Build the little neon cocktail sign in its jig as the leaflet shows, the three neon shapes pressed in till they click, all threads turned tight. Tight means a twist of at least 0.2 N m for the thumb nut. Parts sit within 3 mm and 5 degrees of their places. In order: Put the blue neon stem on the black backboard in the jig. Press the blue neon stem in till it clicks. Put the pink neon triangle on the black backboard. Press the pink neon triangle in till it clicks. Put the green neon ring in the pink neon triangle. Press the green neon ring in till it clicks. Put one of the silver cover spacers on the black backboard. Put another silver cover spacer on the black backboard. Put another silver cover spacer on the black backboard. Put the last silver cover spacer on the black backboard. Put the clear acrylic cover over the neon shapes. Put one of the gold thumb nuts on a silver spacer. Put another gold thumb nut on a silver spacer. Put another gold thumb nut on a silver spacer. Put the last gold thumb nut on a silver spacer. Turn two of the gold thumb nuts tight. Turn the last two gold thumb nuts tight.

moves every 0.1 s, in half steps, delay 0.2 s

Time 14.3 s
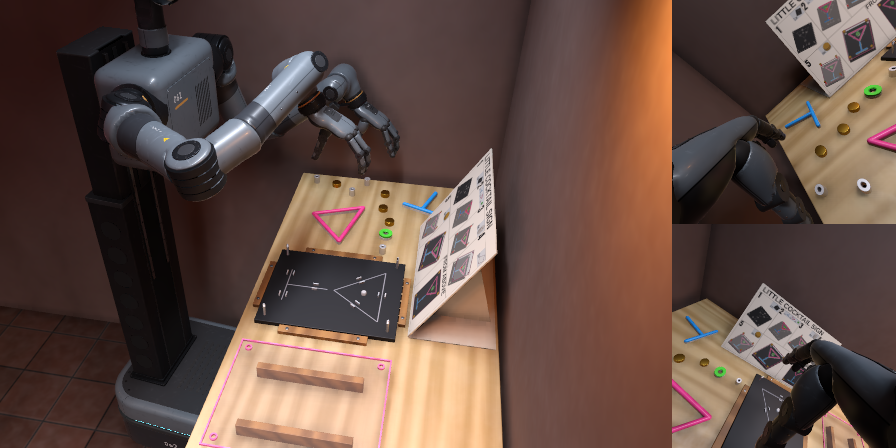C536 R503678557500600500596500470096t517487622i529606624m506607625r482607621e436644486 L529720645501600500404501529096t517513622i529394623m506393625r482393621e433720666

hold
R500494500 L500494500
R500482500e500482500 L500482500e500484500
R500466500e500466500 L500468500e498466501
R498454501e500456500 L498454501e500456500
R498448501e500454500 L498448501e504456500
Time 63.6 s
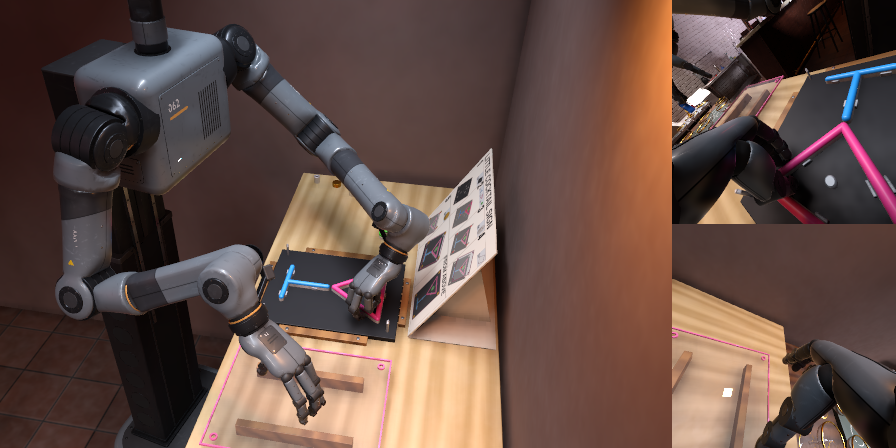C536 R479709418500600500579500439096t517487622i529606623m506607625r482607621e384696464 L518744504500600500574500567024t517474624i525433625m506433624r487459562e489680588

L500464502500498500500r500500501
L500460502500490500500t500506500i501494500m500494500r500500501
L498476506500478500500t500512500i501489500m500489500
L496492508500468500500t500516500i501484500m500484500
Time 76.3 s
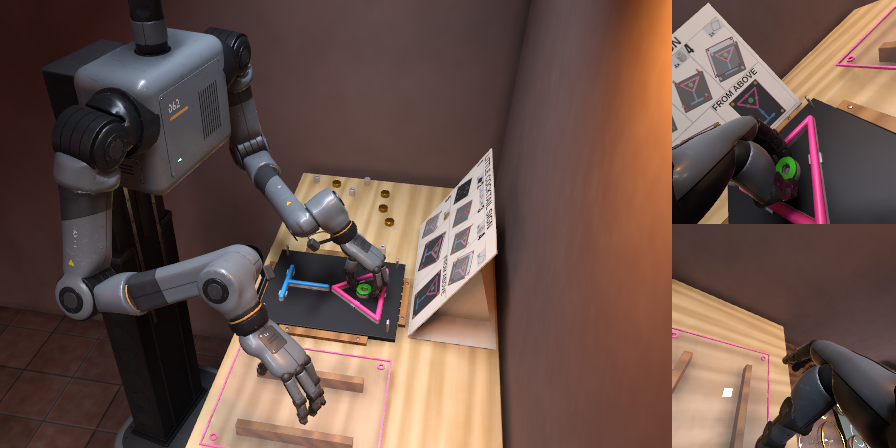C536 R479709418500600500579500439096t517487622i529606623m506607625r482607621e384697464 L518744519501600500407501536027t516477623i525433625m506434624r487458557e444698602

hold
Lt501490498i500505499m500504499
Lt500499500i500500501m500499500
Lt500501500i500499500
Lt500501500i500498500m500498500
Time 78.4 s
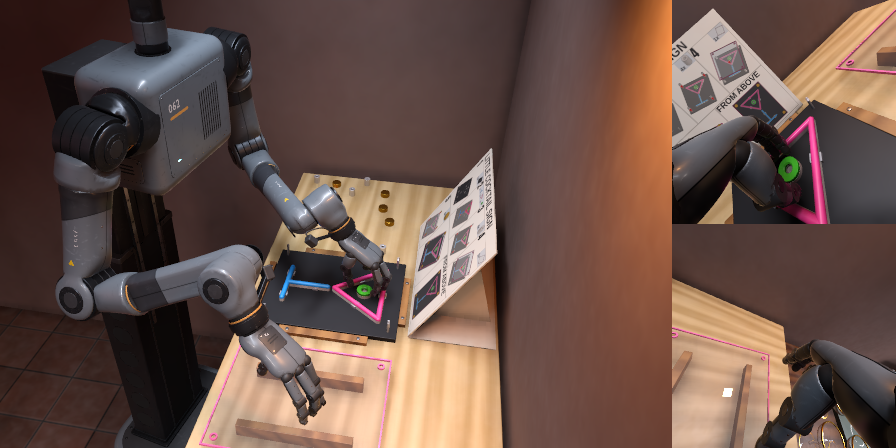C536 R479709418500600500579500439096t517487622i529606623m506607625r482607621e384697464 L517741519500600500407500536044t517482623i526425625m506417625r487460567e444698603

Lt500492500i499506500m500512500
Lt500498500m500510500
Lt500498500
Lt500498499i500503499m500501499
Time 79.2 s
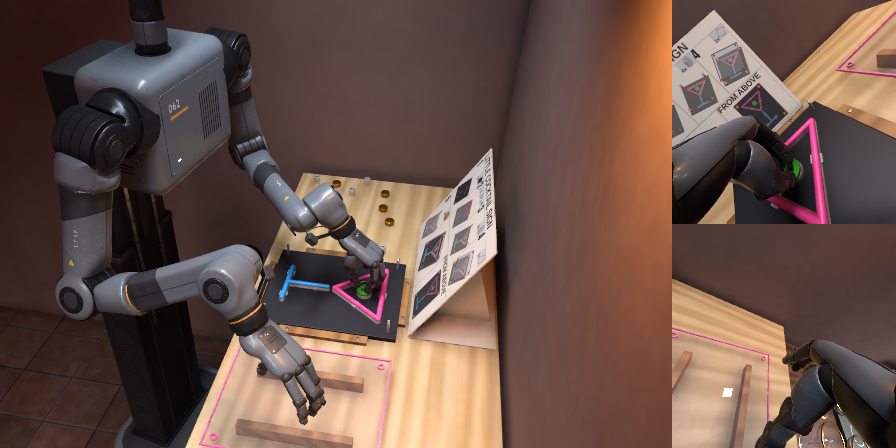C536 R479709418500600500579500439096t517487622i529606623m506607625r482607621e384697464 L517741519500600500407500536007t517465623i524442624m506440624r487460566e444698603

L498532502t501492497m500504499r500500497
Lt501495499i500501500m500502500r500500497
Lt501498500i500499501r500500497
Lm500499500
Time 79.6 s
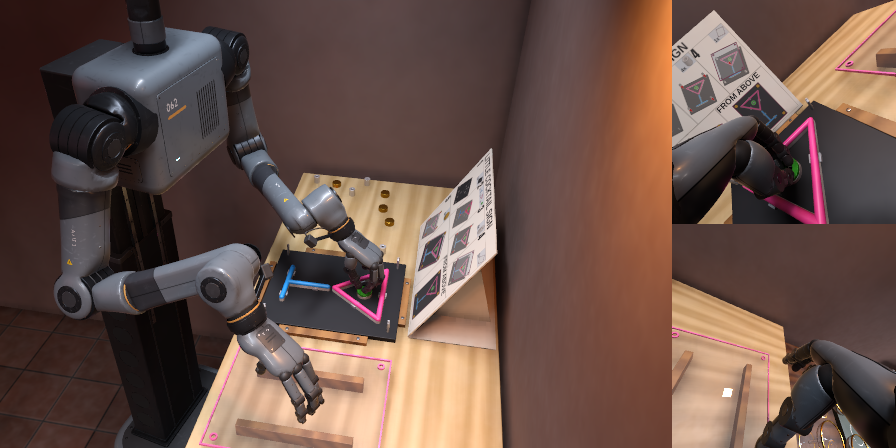C536 R478709418500600500579500439096t517487622i529606623m506607625r482607621e384696464 L517741519501600499407501536001t516462622i524444623m506444623r487459563e443698602

Lt501499500m500498500r500500497
L502514504t501501501i500497501m500498501r500499498
L502484504t501502501m500498501r500499500e506498506
L507452514t501503501i500496501m500498501
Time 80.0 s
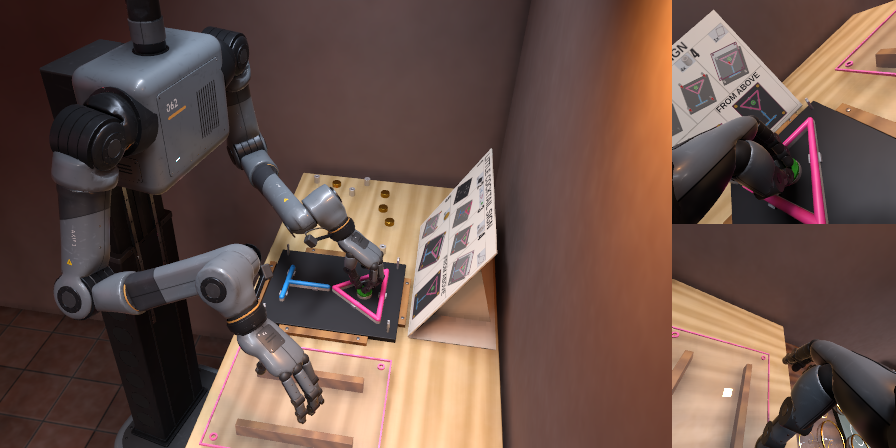C536 R478709418500600500579500439096t517487622i529606623m506607625r482607621e384697464 L517741519501600499407501536001t516462622i524445623m506444623r487459560e444698602

L511424530500502500500t500507501i501493501m500494501r500501504
L514438557500504500500t500511501i501489501m500489501r500501505
L523472585500506500500t500512500i501489500m500489500r500501505
R500500502 L532502599500506500500t500508500r500500504
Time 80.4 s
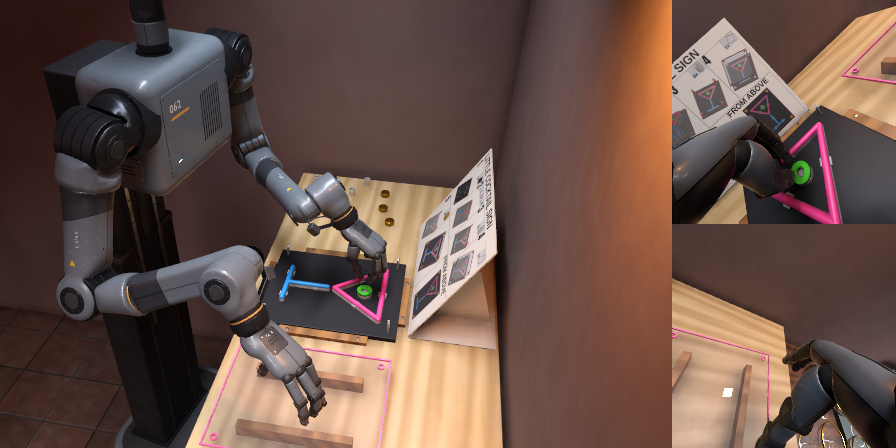C536 R479710418500600500579500439096t517487622i529606623m506607625r482607621e384697464 L518733522500600500407500536008t517465623i525441624m506441624r487459561e445698605

L536514601500506500500m500497500
L536516599500506500500
L534516595500506500500e496464564
R498500498 L529512585
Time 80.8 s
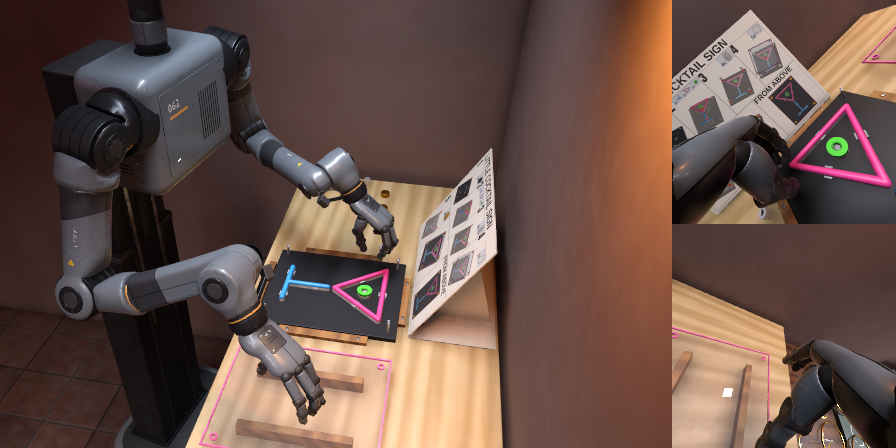C536 R479709418500600500579500439096t517487622i529606623m506607625r482607621e384697464 L524730542500600500409500540029t517476623i526430624m506430624r487460566e443693618

L525510569500502500500
L518506543500502500500
L509502518
L502500504
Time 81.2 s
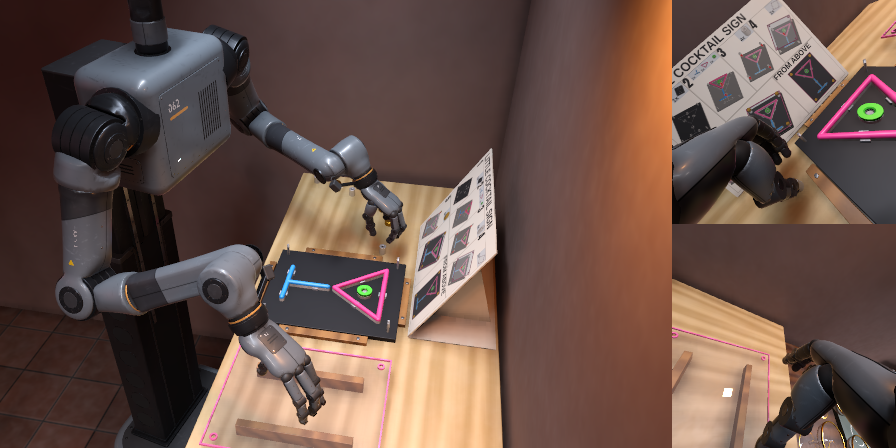C536 R479709418500600500579500439096t517487622i529606623m506607625r482607621e384697464 L531733560500600499410500543030t517476623i526430624m506430625r487459567e442686630

hold
hold
hold
L496526500
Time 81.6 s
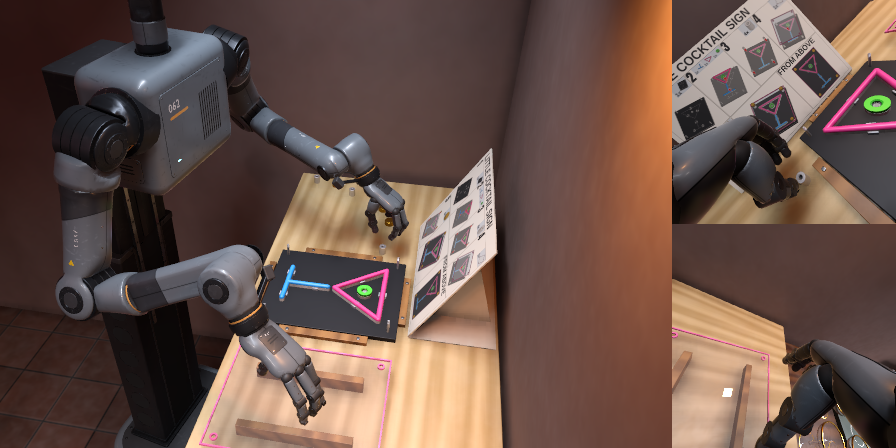C536 R479709418500600500579500439096t517487622i529606623m506607625r482607621e384697464 L532733562500600499410500544030t517476623i526430624m506430625r487459567e442685631

L494550500
L494558500
L498554500
L498542500
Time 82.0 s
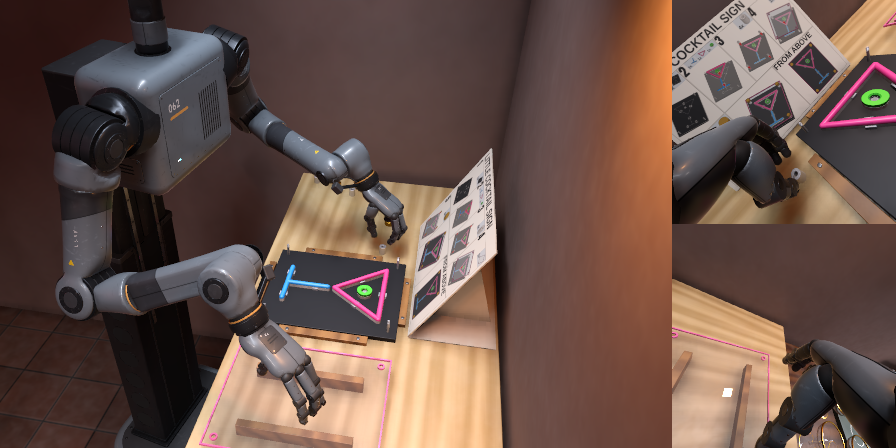C536 R479709418500600500579500439096t517487622i529606623m506607625r482607621e384697464 L532738562500600500410500544030t517476623i526430624m506430625r487459567e441686630

L500528500
L500514500
hold
hold
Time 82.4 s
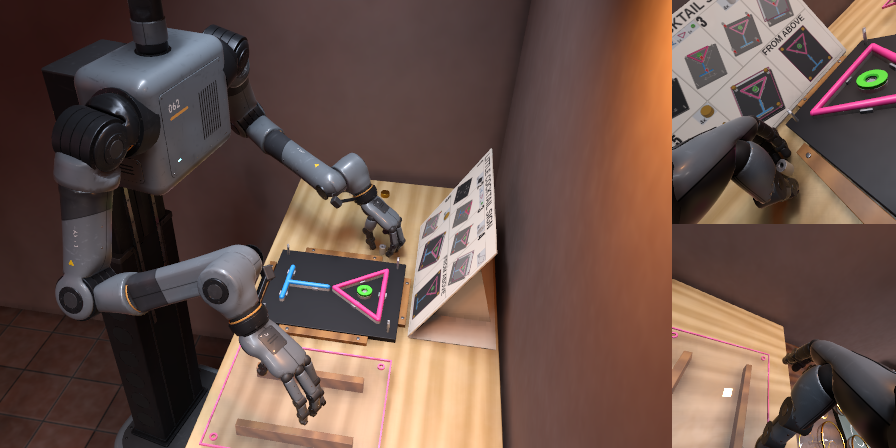C536 R479709418500600500579500439096t517487622i529606623m506607625r482607621e384697464 L531747562500600500410500544030t517476623i526430624m506430624r487459567e439688628

hold
Lt500495500i500504500m500505500
hold
L498508502t500494500i500504500
Li500504500m500505500
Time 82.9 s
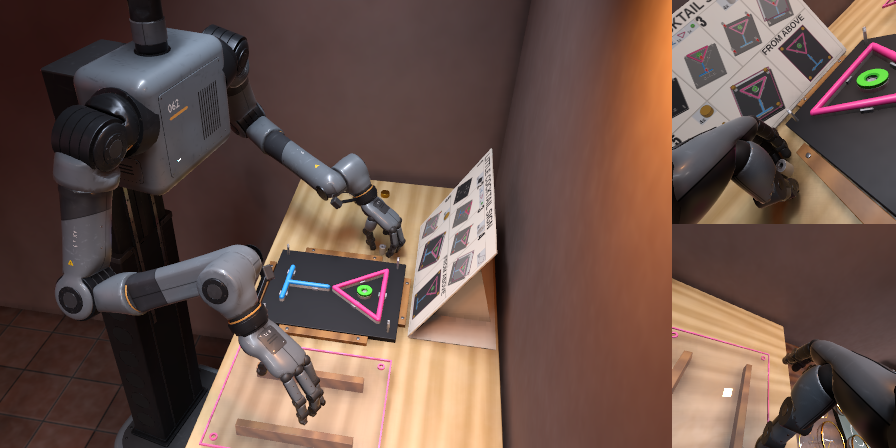C536 R478709418500600500579500439096t517487622i529606623m506607625r482607621e384697464 L531747562500600500410500544028t517476624i525431624m506432625r487459567e440688628

Lt500494500i500504500m500505500
L502508500i500504500m500505500
Lt500493500i500504500m500505500
Lt500492499i500504500m500505500
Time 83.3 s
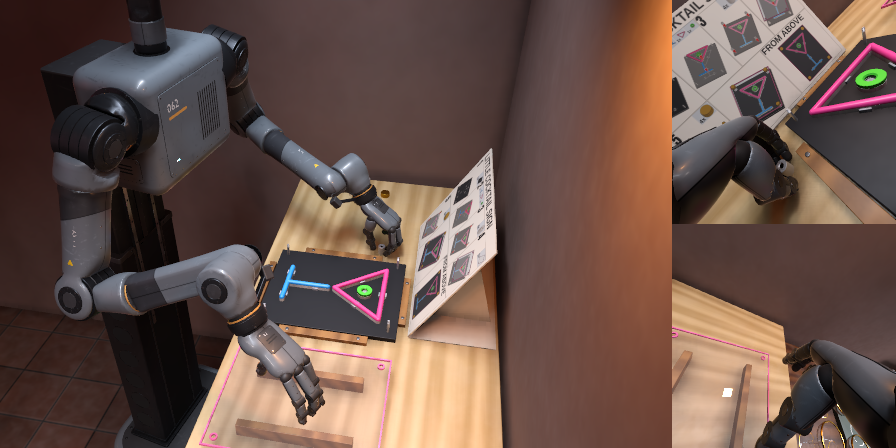C536 R478709418500600500579500439096t517487622i529606623m506607625r482607621e384697464 L531747562500600500410500544020t516474624i525436624m506439625r487459567e440688628

Lt501491499i500504500m500505500
Lt501490499i500505500m500505500
Li500505500m500505500
Lt501495499i500505500m500500499
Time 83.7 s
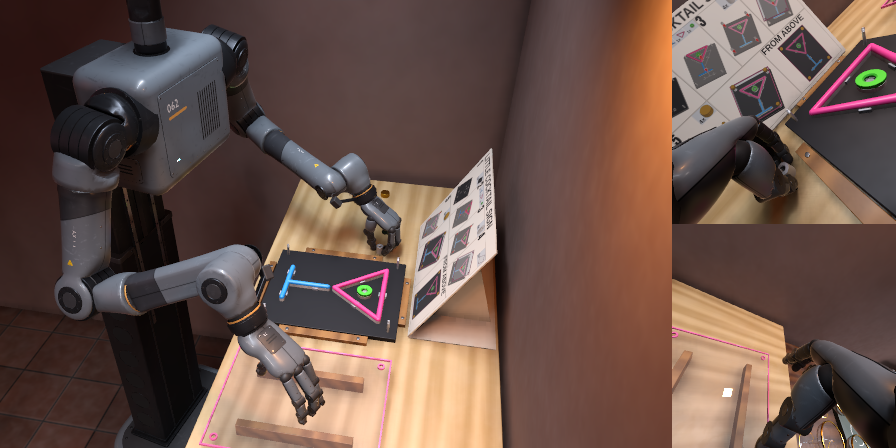C536 R478709418500600500579500439096t517487622i529606623m506607625r482607621e384697464 L531747562499600500410500544013t516473625i525441625m506444625r487459567e440688628

Lt501491498i500501500m500502499
Lt501487497i500502499m500503498r500500498
Lt502483496i500503498m500506498r500500497
Li500504498
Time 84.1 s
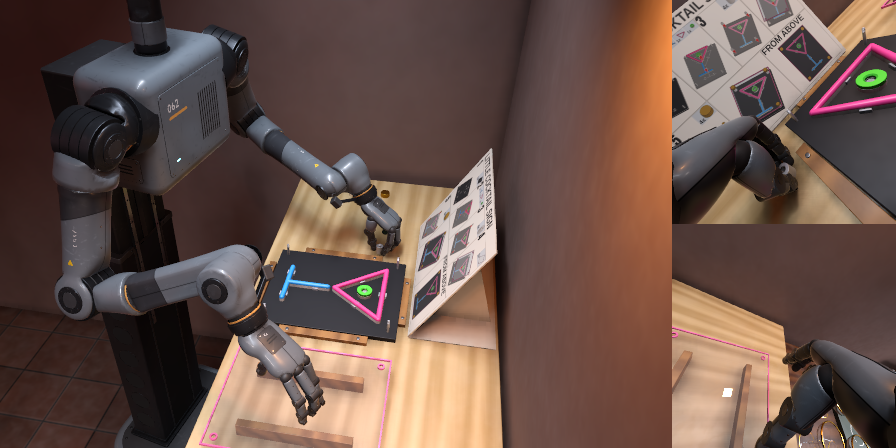C536 R478709418500600500579500439096t517487622i529606623m506607625r482607621e384697464 L531747562500600500410500544011t516472625i524443625m506445625r487459566e440688628

L502494502t502483496i500505498r500500497
L502466502r500500497
L504438500t501486496i499508497m500506497
L500426498r500500497
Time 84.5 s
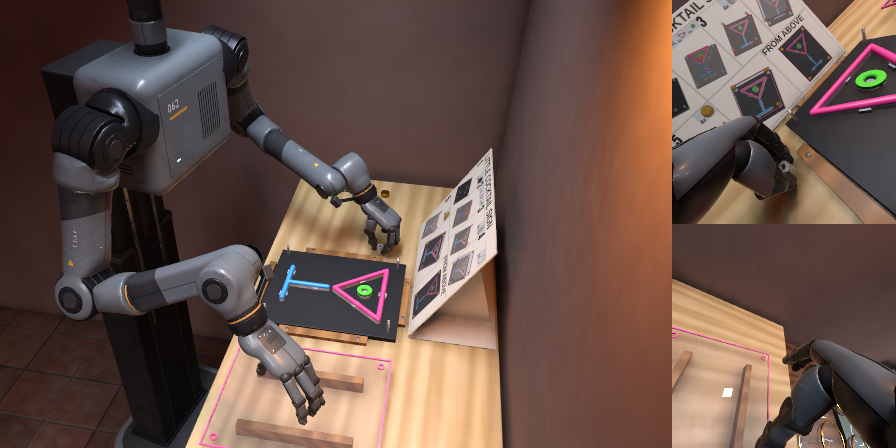C536 R479709418500600500579500439096t517487622i529606623m506607625r482607621e384697464 L531746562499600500410500544008t516469624i525442625m506446625r487459563e440687628

L502432490
L507446478
L513466469r500499497
L515488467
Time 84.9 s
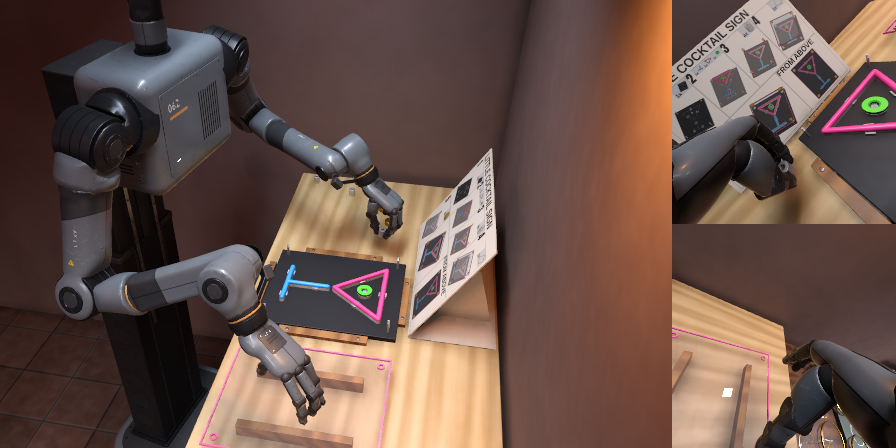C536 R478709418500600500579500439096t517487622i529606623m506607625r482607621e384697464 L532731561500600499410500544008t516469624i524442625m506446625r487459560e441685631

L517500463
L518506453
L518506453r500499499
L515506461
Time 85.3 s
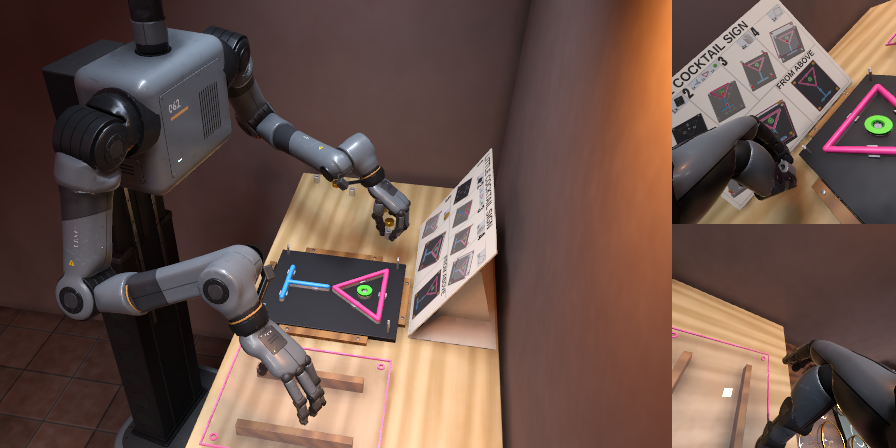C536 R479709418500600500579500439096t517487622i529606623m506607625r482607621e384697464 L535729553500600500410500544008t516469624i524442625m506446625r487458557e447687627

L513512467
L513520471
L509520478
hold
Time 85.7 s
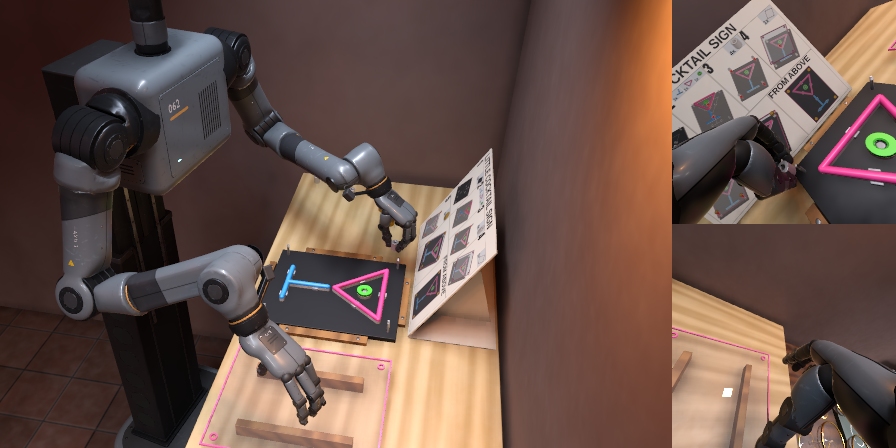C536 R479709418500600500579500439096t517487622i529606623m506607625r482607621e384697464 L538731545500600500410500544008t516469624i524442625m506446625r486457556e453690620

hold
L500500500
hold
hold
hold
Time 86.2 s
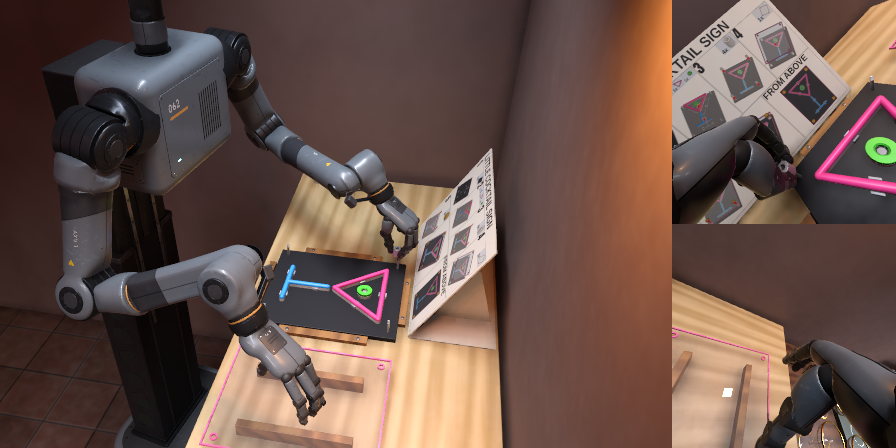C536 R479709418500600500579500439096t517487622i529606623m506607625r482607621e384697464 L539733543500600499410500544008t516469624i524442625m506446625r486457556e454691617

L506502502
L510504504
L508510504
L504514502
L500518500
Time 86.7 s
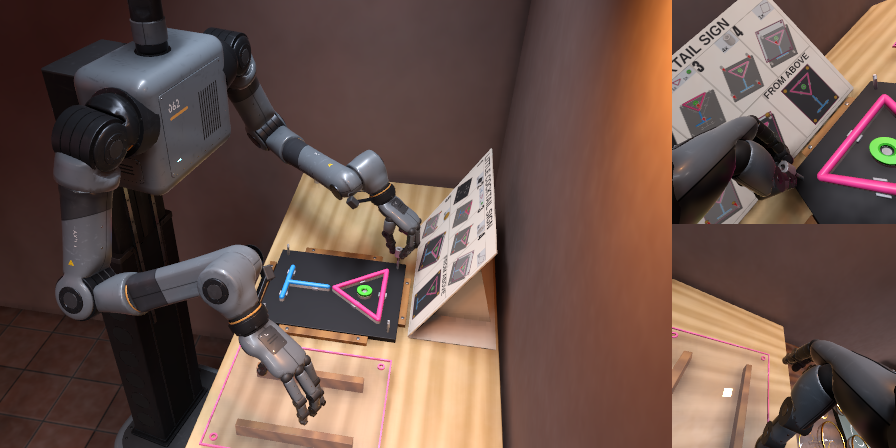C536 R479709418500600500579500439096t517487622i529606623m506607625r482607621e384697464 L540734543500600499410500544008t516469624i524442625m506446625r486457556e454691617

L500516500
L500512500
hold
hold
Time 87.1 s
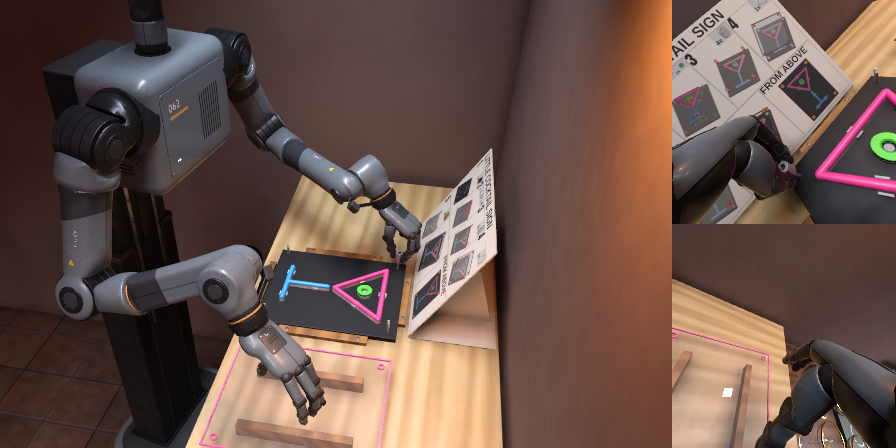C536 R479709418500600500579500439096t517487622i529606623m506607625r482607621e384697464 L541738543500600499410500544008t516469624i524442625m506446625r486457556e454692616

hold
L500514502
L500528502
L500534500
L500530500t502490497i500506498m500504498
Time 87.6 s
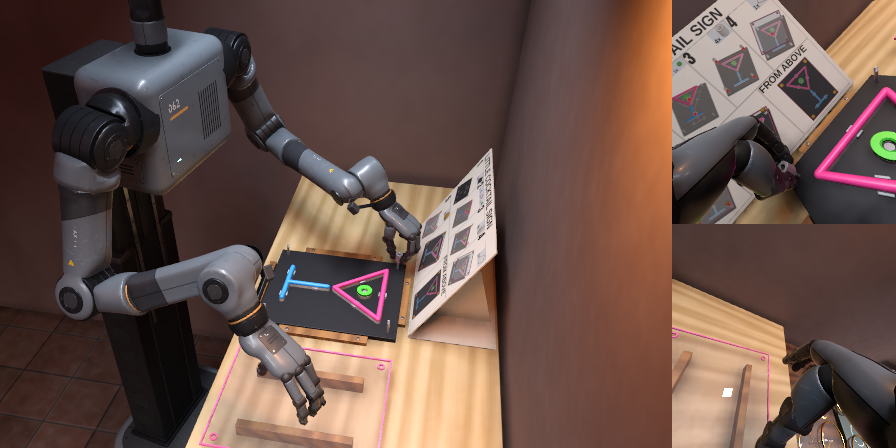C536 R479709418500600500579500439096t517487622i529606623m506607625r482607621e384697464 L541739543500600499410500544008t516469624i524442625m506446625r486457556e454692616

L500518500t501496499i500502499m500501499
Lt500501500i500499500m500499500
Lt500501500i500498500m500499500
Lt500502500i500498500m500498500
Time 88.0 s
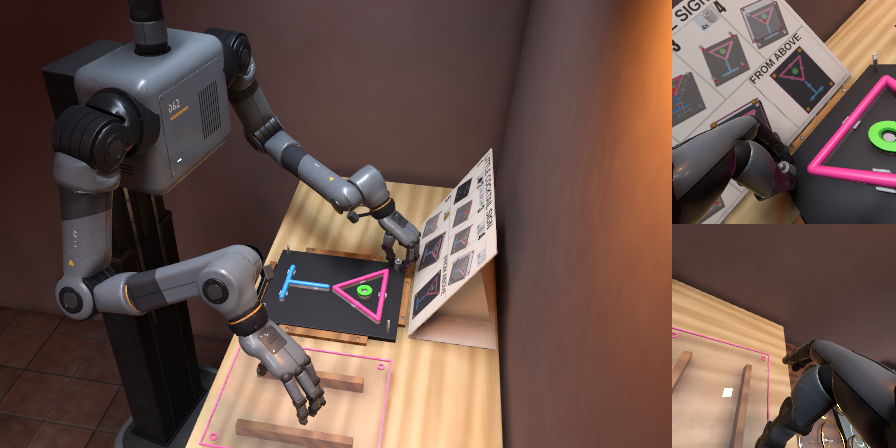C536 R479709418500600500579500439096t517487622i529606623m506607625r482607621e384697464 L541744543500600499410500544009t516470624i524442625m506446625r486457556e453692615

Lt500503500i500498500m500498500
Lt500506500i500495500m500492500r500501502
Lt501511500i501490500m500486500r500501505
Lt501512500i501490500r500503506
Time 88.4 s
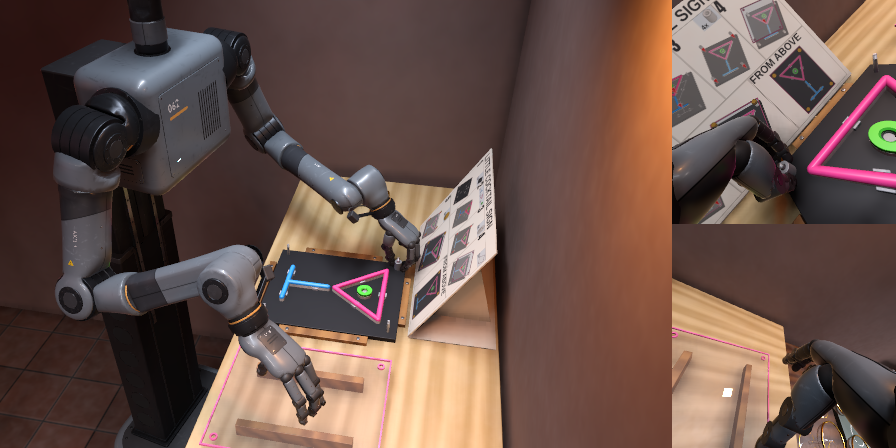C536 R479709418500600500579500439096t517487622i529606623m506607625r482607621e384697464 L541744543500600499410500544012t516470624i525439625m506444625r486457556e453692615

Lt501511500i501491500m500492500r500502506
Lt500507499r500501505
Li500499500r500500504
Li500502500
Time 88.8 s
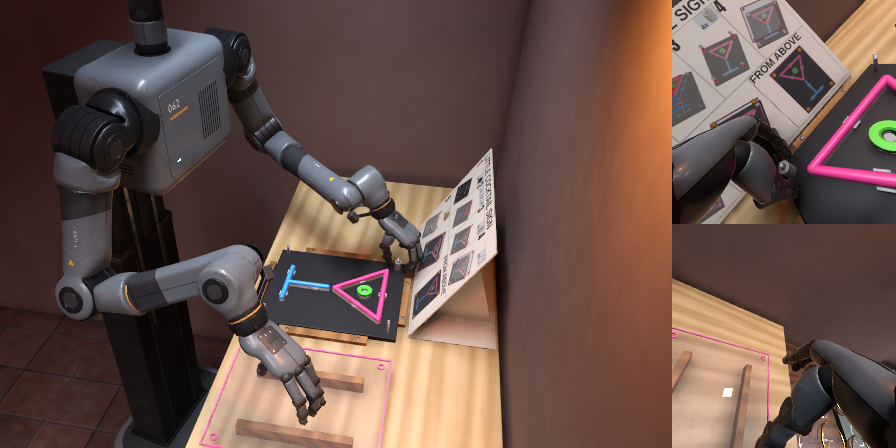C536 R479709418500600500579500439096t517487622i529606623m506607625r482607621e384697464 L541744543500600499410500544033t517479623i526429625m506430625r487460562e453692615

L494502500t500502501
L490502500t500501501i500502500
Lt500500501
Li500501500
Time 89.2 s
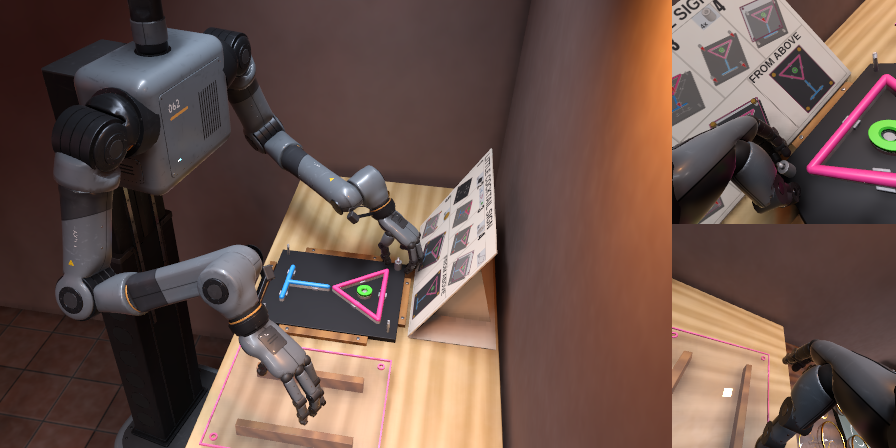C536 R479709418500600500579500439096t517487622i529606623m506607625r482607621e384697464 L541744543500600500410500544036t517482623i526429625m506430625r487460566e453693615

Lt500500501m500501500
Lt500496499i500503499m500503499
L498498500t501492499i500505499m500504499r500500497
L498470500t501490498i499507498m500505498
L496438502i500506499m500504499r500500497e509490518
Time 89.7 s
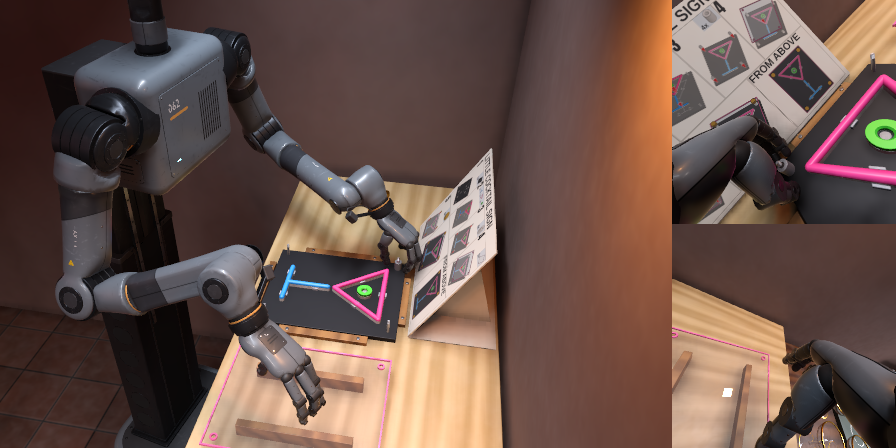C536 R479709418500600500579500439096t517487622i529606623m506607625r482607621e384697464 L540744543500600500410500544034t517479623i526428625m506430625r487460566e453693615

L493418520500492500500t499503501i500498501m500497501r500500503
L488422543500482500500
L482452561502474500500
L488484545502482500500
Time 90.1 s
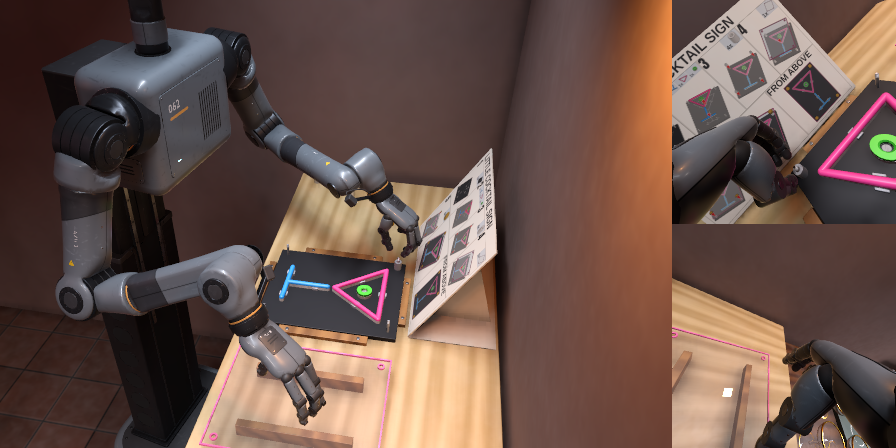C536 R479709418500600500579500439096t517487622i529606623m506607625r482607621e384697464 L539731546500600499408500540025t517473623i525432624m506433624r487460565e453691618

hold
L502502502500498500500
hold
hold
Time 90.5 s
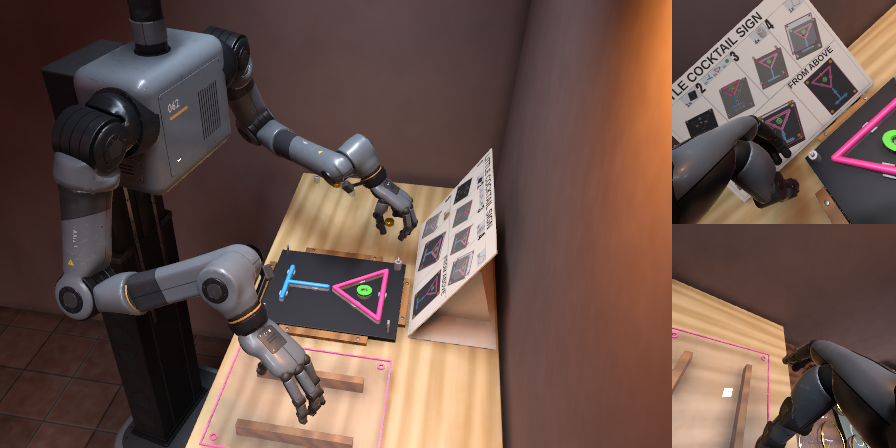C536 R479709418500600500579500439096t517487622i529606623m506607625r482607621e384697464 L537727553500600500405500530030t517477623i526430625m506430625r487460567e448690622

hold
L494500512500496500500
L493500522500490500500
L491500524500490500500
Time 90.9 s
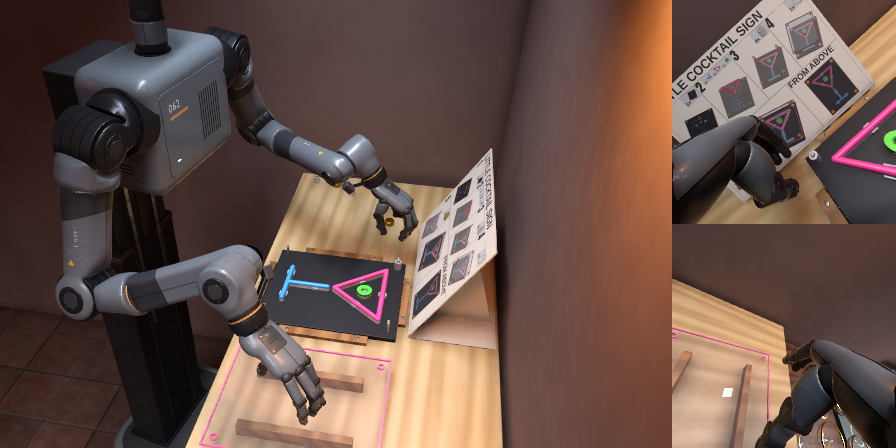C536 R479709418500600500579500439096t517487622i529606623m506607625r482607621e384697464 L537727554500600500405500530030t517477623i526430625m506430625r487460567e448690622

L491500524500488500500
L486502549500478500500
L479506575500468500500
L474508591500462500500
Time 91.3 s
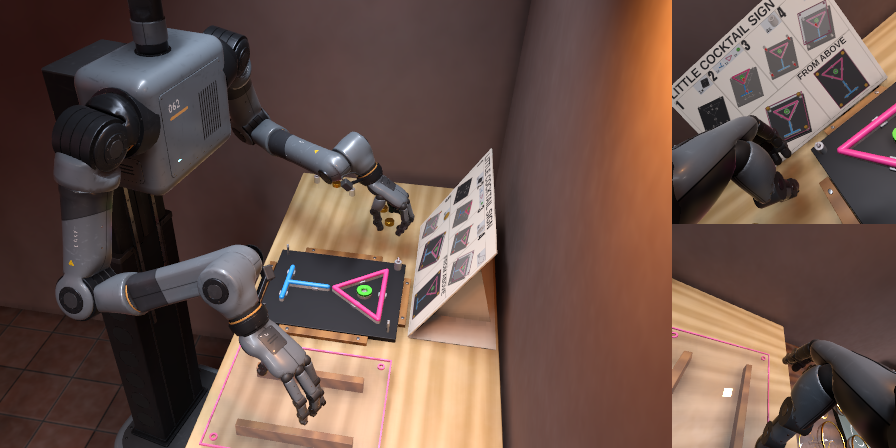C536 R479709418500600500579500439096t517487622i529606623m506607625r482607621e384697464 L535727559500600500402501521030t517477623i526430625m506430625r487460567e444690623

L472506591500462500500
L473506589502462502500
L475506589502462502500
L475508589502462500500
